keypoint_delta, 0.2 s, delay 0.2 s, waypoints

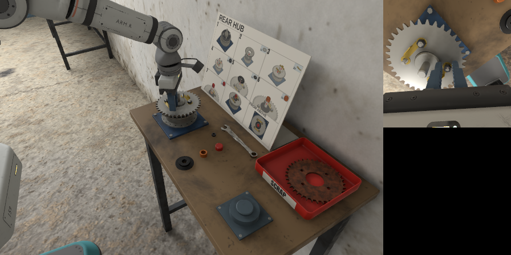R -80 509 714, 0 100 0, -17 0 -99, 18. Base. Camera 605, -3 65 76, 100 4 0

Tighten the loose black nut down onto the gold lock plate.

R500500502481499499519499502
